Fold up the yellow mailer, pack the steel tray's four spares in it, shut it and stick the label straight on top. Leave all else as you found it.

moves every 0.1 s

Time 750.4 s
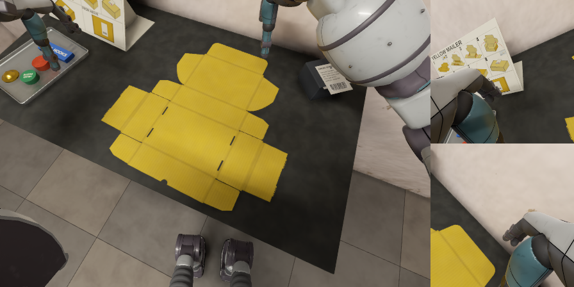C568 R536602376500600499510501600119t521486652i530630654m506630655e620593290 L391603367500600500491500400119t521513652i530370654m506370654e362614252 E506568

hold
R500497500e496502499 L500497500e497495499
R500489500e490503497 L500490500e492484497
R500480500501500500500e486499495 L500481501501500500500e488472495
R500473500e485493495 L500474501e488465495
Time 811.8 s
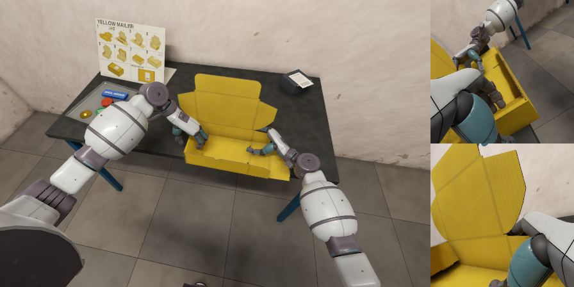C554 R538677378417550525502458591058t522520651i530599654m505598654e593650231 L472669371497600501402497521055t521478653i530403655m506402654e388628290 E511554

Ri500496500 L501503501t500497499i500504499m500504500
Lt500497499i500504499m500504500
Lt500497500i500504500m500504500
L501502500t500498500i500503500
Rt485492499 L501503500t500498500i500503500m500503500
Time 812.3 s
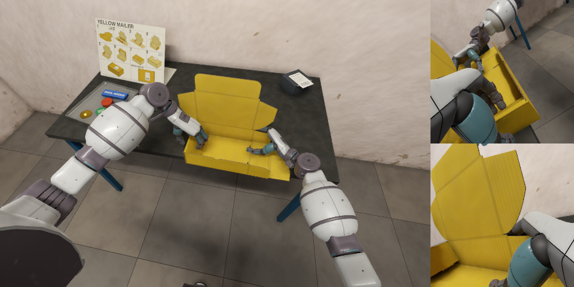C554 R538677378417550525502458591057t522521652i530599654m505598654e594650231 L472670371497600501402497520046t522474653i530407654m506406654e388628290 E511554

Rt485492500i500495500 L501503500t500498500i500504500m500504500
L501503501t500498500
Rt484491500 Lt500498500i500503500m500503500
Lt500497500i500503500m500503500
R500501501500500500500t484490499 L500501501i500503500m500503500
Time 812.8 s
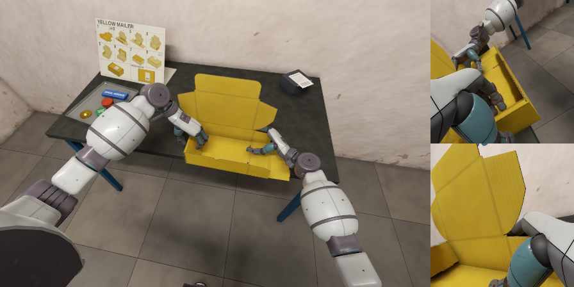C554 R538676378417550525502458591056t522521653i529598655m505598654e594650231 L473670371497600501402497520040t522471653i530410654m506409654e388629290 E511554

Li500503500m500503500
Rt486490499i501496500 Lt500498500i500504500m500504500
Lt500498500
Rt488491499i501498500 Lt500497499i500504499m500504499
Ri501499500 Li500504499m500504499
Rt489492499 Lm500504499
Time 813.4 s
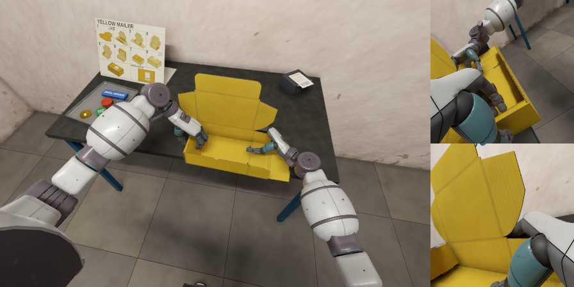C554 R538675379416549525503459591059t520518653i530596655m505598654e594650231 L473670371497600501402497521034t522467652i530413654m506412654e388629290 E511554

Lt500499500
Rt490492499i501500500
Ri500501500
Rt491492498 Li500503500
R501508500502500498500
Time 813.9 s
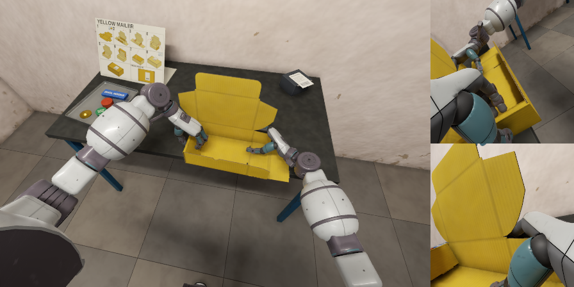C554 R538675378416549525503459591060t520517653i530597655m505598654e594650231 L473670371497600501402497521032t522466652i530414654m506413654e388629290 E511554

R501511500503500497500 L500502501m500503500
R500511499t491493499 L501503501t500499500m500504499
Ri500500499 L501503500i500503499
R500509500 L501503501
Rt487492500 Lt500499500m500502500
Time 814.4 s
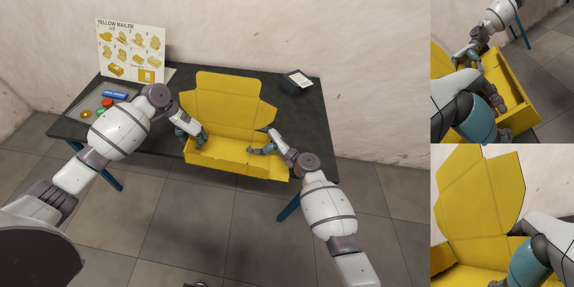C554 R538677379417550525502458591059t525519653i530598654m505598654e593650231 L473670371497600501402497520029t522466652i530416654m506415654e389629290 E511554

Li500501500
Ri500499500 Lt500498500
Rt486491499
Rt485491499 L500504504i500501500
Ri499498501 L501507506500501502500t500498500m500502500
